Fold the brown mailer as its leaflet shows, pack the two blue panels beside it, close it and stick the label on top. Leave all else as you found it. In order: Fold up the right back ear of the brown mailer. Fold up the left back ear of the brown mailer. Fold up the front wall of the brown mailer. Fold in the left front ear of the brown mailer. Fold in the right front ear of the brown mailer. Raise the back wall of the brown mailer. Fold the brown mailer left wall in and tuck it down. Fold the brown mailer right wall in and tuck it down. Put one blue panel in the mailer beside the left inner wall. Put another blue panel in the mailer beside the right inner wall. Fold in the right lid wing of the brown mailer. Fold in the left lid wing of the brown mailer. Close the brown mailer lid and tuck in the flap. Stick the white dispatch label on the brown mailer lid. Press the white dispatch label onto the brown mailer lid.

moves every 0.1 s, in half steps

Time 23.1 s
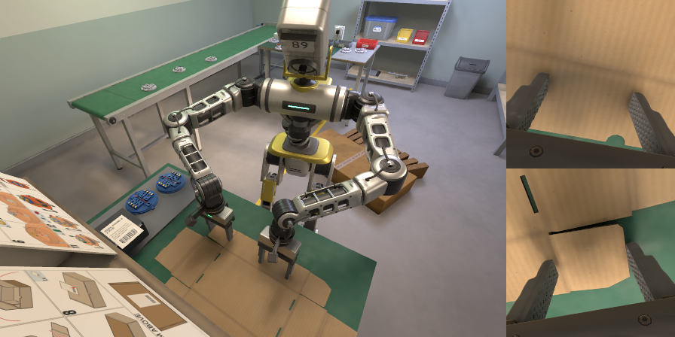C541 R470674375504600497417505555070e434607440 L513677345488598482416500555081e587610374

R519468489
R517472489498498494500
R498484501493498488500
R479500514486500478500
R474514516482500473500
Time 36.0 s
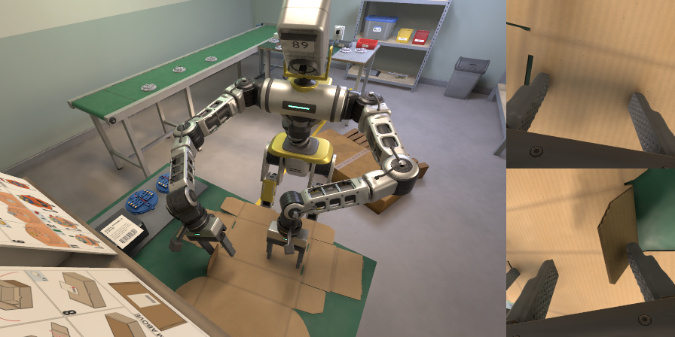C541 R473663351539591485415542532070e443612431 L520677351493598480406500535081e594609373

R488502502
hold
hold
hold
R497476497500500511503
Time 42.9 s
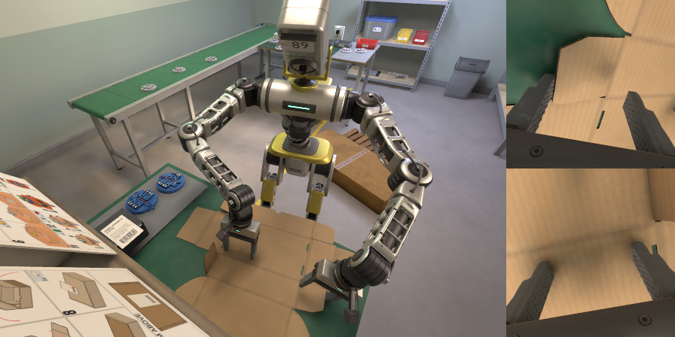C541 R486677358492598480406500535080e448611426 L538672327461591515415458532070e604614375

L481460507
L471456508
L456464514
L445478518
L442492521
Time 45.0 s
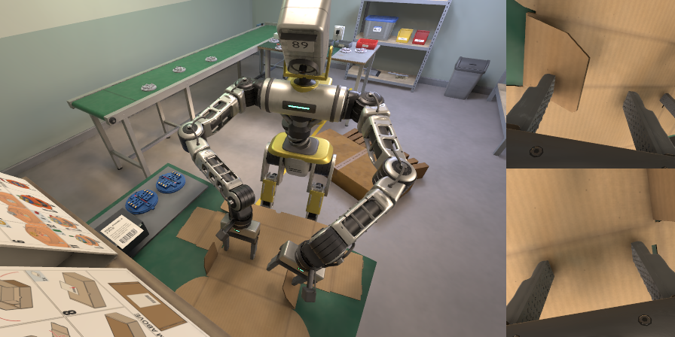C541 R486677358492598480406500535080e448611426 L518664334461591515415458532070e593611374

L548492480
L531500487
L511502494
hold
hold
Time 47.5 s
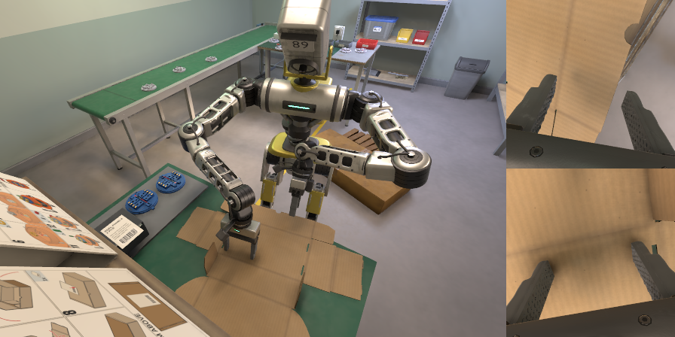C541 R486677358492598480406500535080e448611426 L533667392485590460532543585067e599602373

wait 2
L500502494
L499502492
hold
L499502496
hold
L499506498
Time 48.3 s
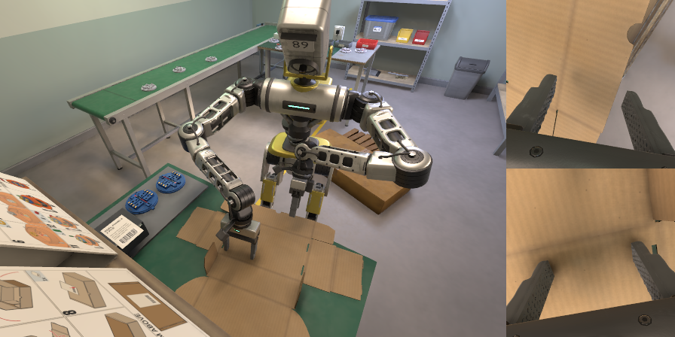C541 R486677358492598480406500535080e448611426 L533667392485591460532542585067e599602373

L499522496
L497542492
L497552492
L498548490
L493530481
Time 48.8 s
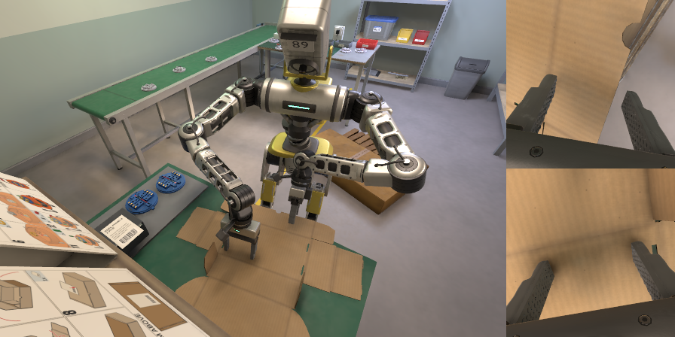C541 R486677358492598480406500535080e448611426 L533677391485591460532542585067e599608373

L490510474
L493488479
L496472489
L495460487500500500497
L493452479500500500497e508464497
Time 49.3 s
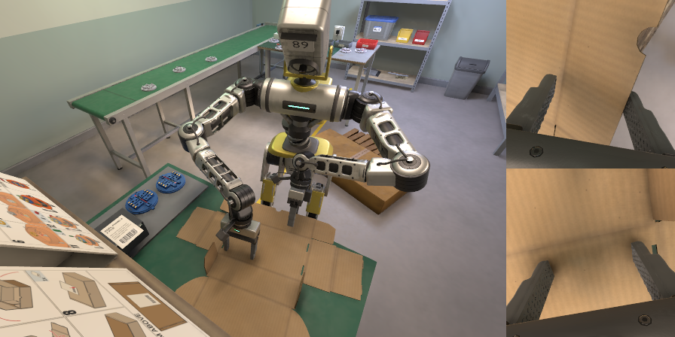C541 R486677358492598480406500535080e448611426 L532673387485591461532542585068e600605373

L489448470e508456497
R501532502 L484452461
L480462452
L478470444
L478482440
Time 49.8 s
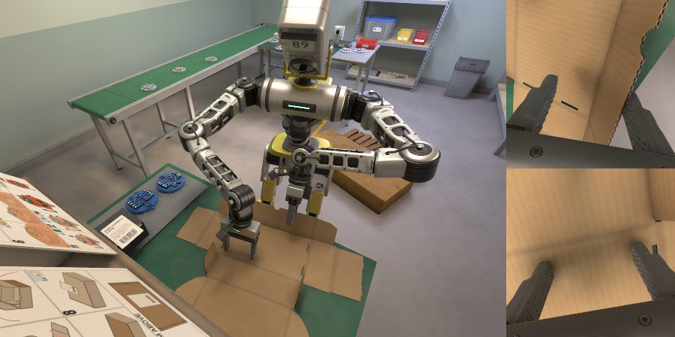C541 R486677358492598480407500536080e448611426 L528662379485591461532541585065e602597373

L478490438
L478500438
L478510438
L480524444498500501500
L478536440
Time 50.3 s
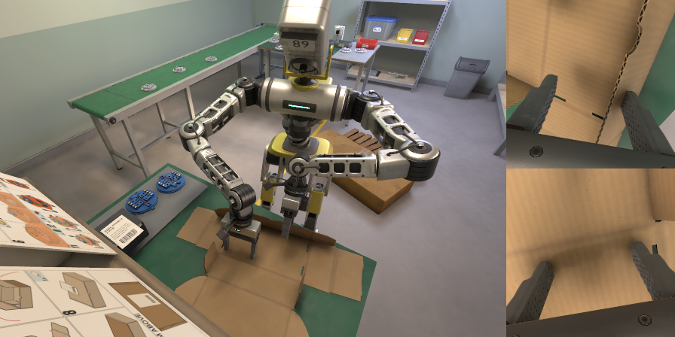C541 R486676358491597479407499536080e449611426 L524661366485591462533541585065e601597373

L480552445
L483564453
R495504493501502504500 L506482517502500499500
R495504493
hold
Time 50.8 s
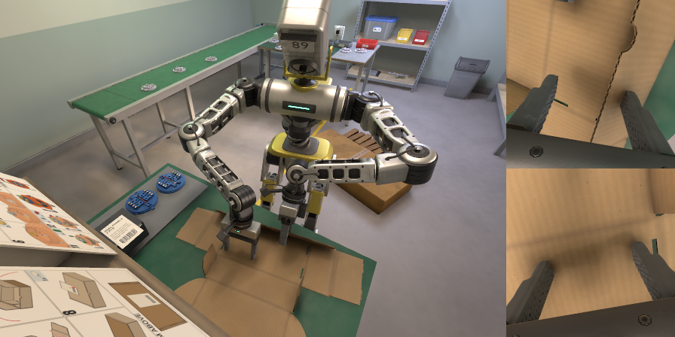C541 R486677358492598481406499535080e449611426 L522663363485592464533539586064e600598373

R498506501 L500504500498500501500
hold
R498508501
R498512501
R498516501501500502500 L501502496498500501500
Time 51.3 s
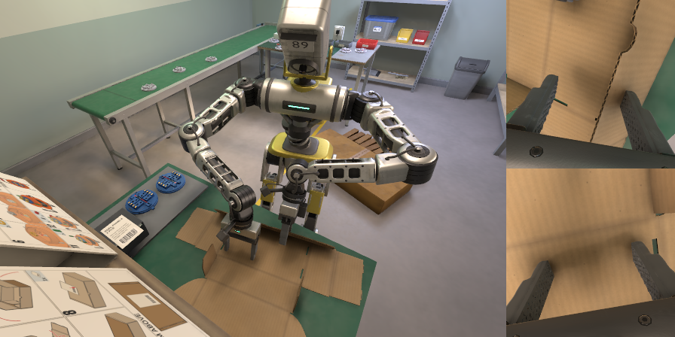C541 R486677358492598480407499536080e449611426 L522663363485592463533540586064e600598373

R498520501 L500500494494502502500
R498522501 L500504487494502500500
L497510480
L492518473498500501500
L491528469
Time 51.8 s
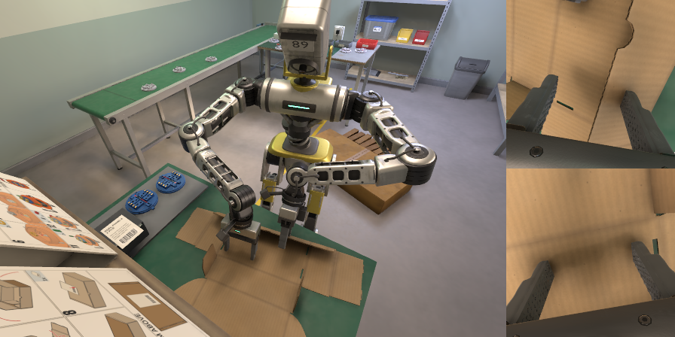C541 R486677358492598480407500536080e449611426 L521665360484591461533542584064e600599373

L491534469
L492540473
L492548473e487516500
L494554477
L494554479
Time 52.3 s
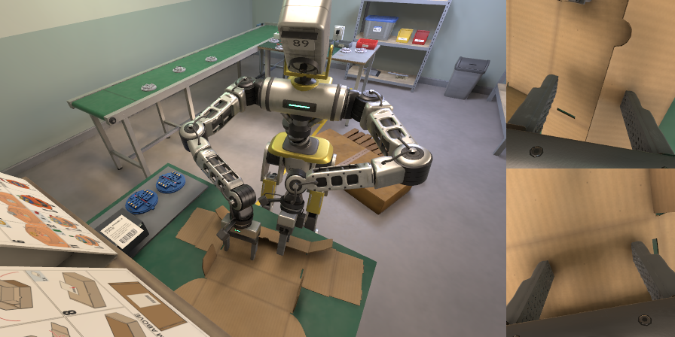C541 R486677358491597479407500536080e449611426 L520668358484591462534541585064e598601373

hold
hold
L496546482
hold
hold
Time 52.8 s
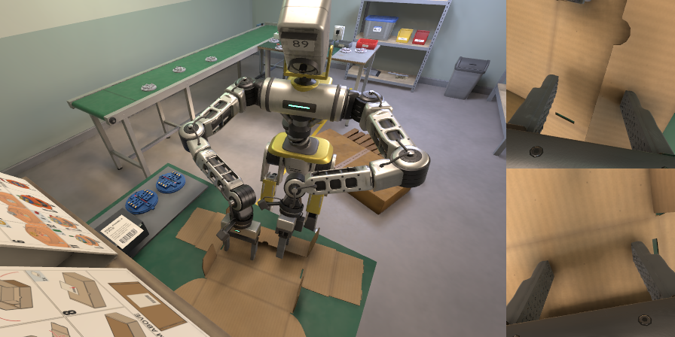C541 R486677358492597479407500536080e449611426 L520670357485591462534541585064e598602373

hold
hold
hold
hold
L501510496
L503488503
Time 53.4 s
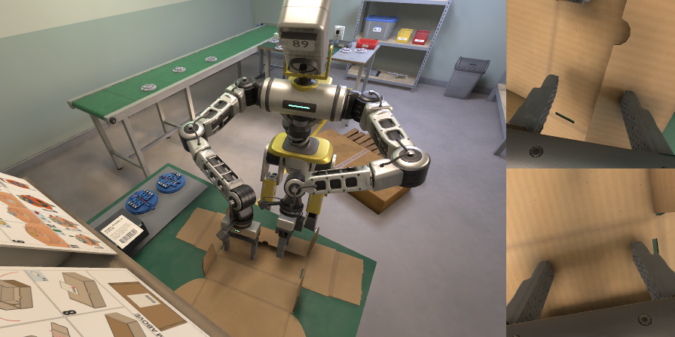C541 R486677358492597479407500536080e449611426 L520670357485591462534541585063e598602373

L507474514
L511464526
L515468535
L517476541
L519488546
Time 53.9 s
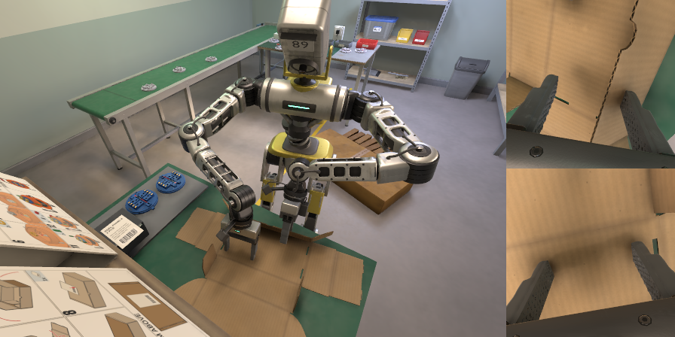C541 R486677358492598480407500536080e449611426 L523662365484590460533543584064e602598373

L518496544
L510500526
L503502508
hold
hold
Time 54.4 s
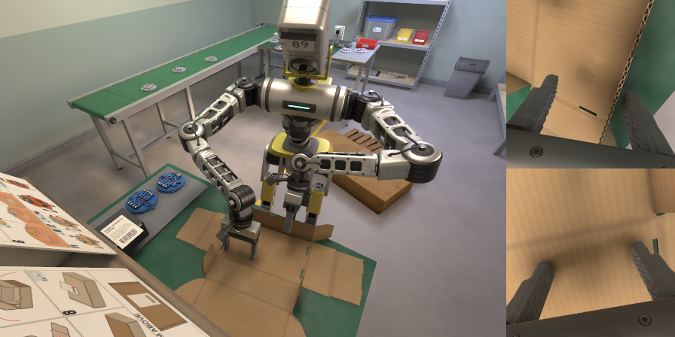C541 R486677358492598480407500536080e449611426 L526661371484590460533543584064e603598373

hold
hold
L498504501
hold
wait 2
R498510501e506510498 L504474505509500497500e503476501
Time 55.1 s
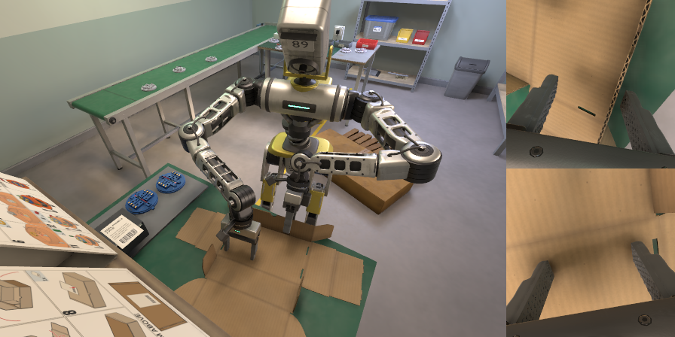C541 R486677358492598480407500536080e449611426 L526661372484591461534542584064e603598373

R499498503503500503504e503496497 L514450514518500491500
R503480509506500500500e501482496 L546452526526500489500
R516464522510500498506 L581472541534500488500
R534468547515500495500 L604492547536500487500
R552488573519500493506 L609508548533500486500
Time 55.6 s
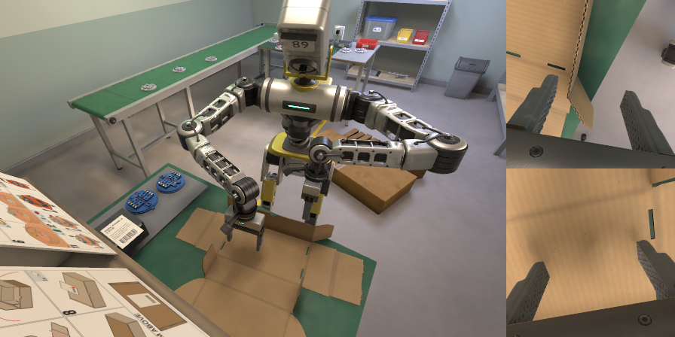C541 R491671365495599489407499536095e448608426 L544652381494599486537515592064e616592375

R556500584521502493500 L593514541528500488500
R555506582518502491500e497506503 L573512531523500492500
R539524560512502493500 L543508519
R520540537 L515502507503500497500
R507538519 L500502500501500497500
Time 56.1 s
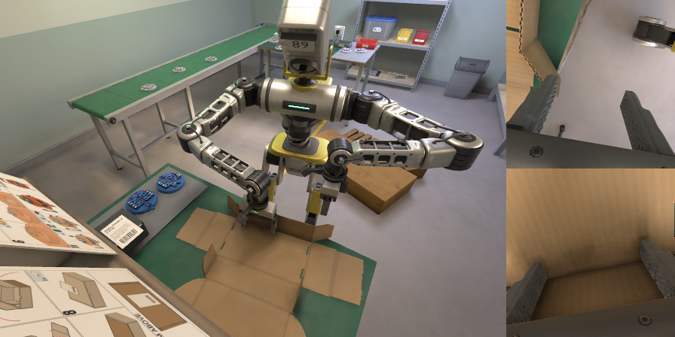C541 R501677381499600500407499537095e447611427 L557654386500600499537501593064e629594380

R503524508
R501520502
R501524502
R501526502
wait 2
L499518498
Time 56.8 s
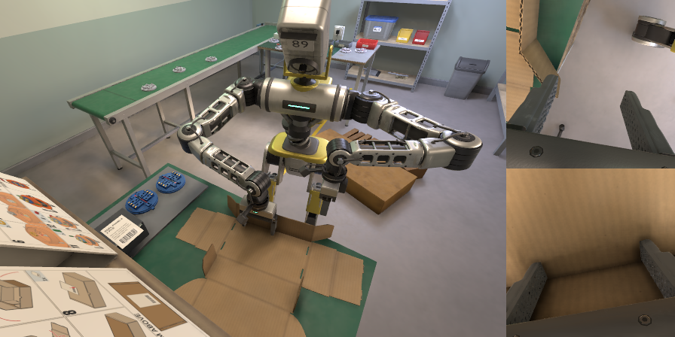C541 R501677382500600499407500537095e447613428 L557654387500600499537501593064e628594380

L497536499
L497554499
L499562498
L499558498
L502544493e496514499
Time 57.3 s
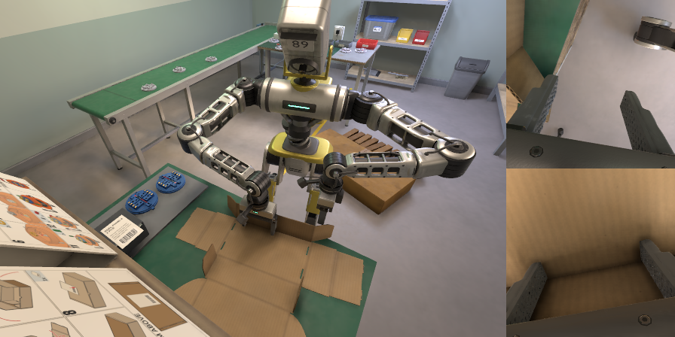C541 R501677382500600499407500537095e447613428 L556667387500600499537500593064e627601379

L515524476
L524508455
L519502442
L507500436
L490500438
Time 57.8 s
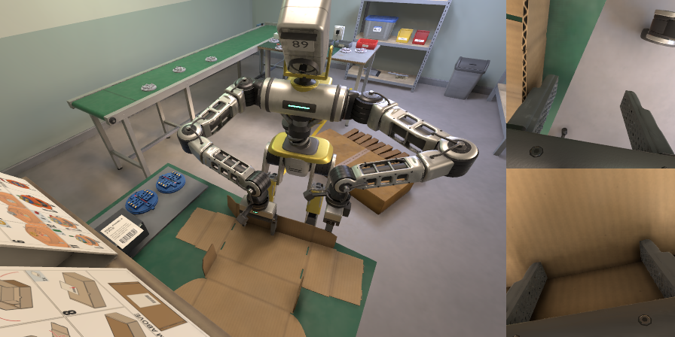C541 R501677382500600499407500537095e447613428 L560670376500600500537501593064e631601381

L475500443
L460500453
L451500465
L441500479e446494479
L440500492500500500484
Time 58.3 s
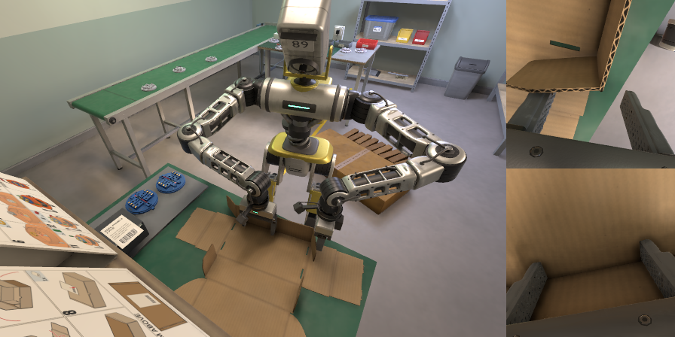C541 R501677382500600499407500537095e447613428 L550670365500600500537500593064e619601376

L446500498
L456504503500500500482
L462502512
L464502519499500503489
L472502523
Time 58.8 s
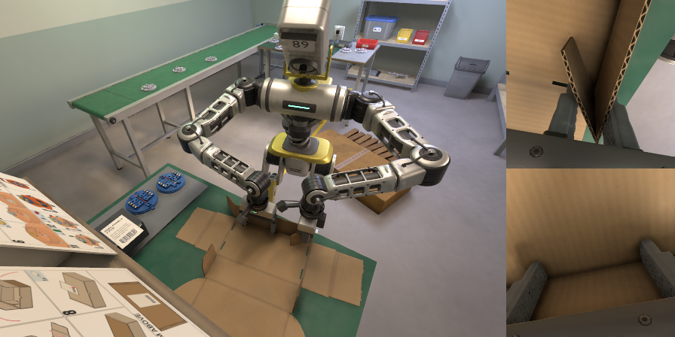C541 R501677381500600499407500537095e447613428 L539670368500600500537500593021e609601374

L479500518501500502492
L493502515500500500495
L499502509
hold
hold
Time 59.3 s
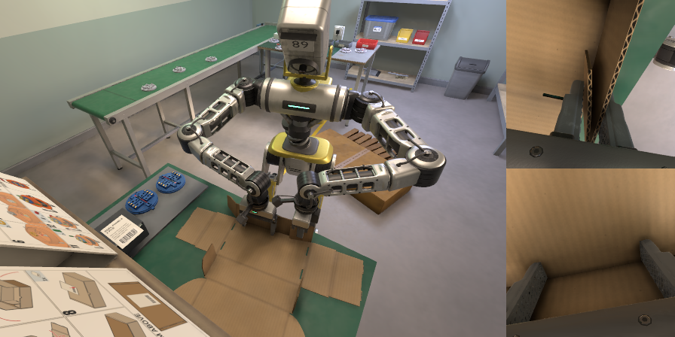C541 R501677381500600499407500537095e447613428 L536670372500600499537501593015e607602374

L501502497502500499492
L501502497502500499492
L501502497500500500494
L501502502502500499495
L503502501502500499495
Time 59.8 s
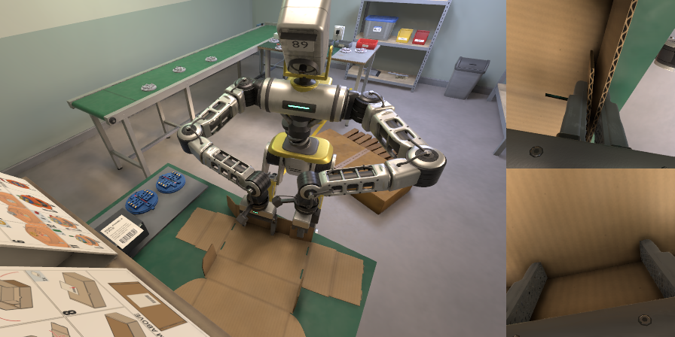C541 R501677382500600499407500537095e447613428 L536670371500600498537502593009e607602374

hold
hold
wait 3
L501502497504502499523
L502502493504502499530
L505502483
